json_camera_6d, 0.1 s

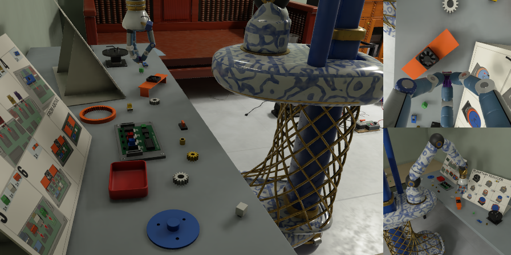R -173 -234 1098, -2 88 47, -100 0 -3, 9, tips 0 -14 147, 12 7 147, -10 6 146. Base. Camera 427, 3 -89 -46
{"arm": {"position": [-0.173, -0.234, 1.098], "rotation": [0.026, 0.473, -0.881, -1.000, -0.004, -0.031], "gripper": 0.009, "thumb": [0.000, -0.014, 0.147], "index": [0.012, 0.007, 0.147], "middle": [-0.010, 0.006, 0.146]}, "base": [0.000, 0.000, 0.000]}

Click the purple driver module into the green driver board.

{"arm": {"position": [-0.172, -0.222, 1.043], "rotation": [0.237, 0.455, -0.858, -0.971, 0.104, -0.214], "gripper": 0.000, "thumb": [0.000, -0.006, 0.144], "index": [0.003, -0.001, 0.142], "middle": [-0.003, 0.002, 0.142]}, "base": [0.000, 0.000, 0.000]}
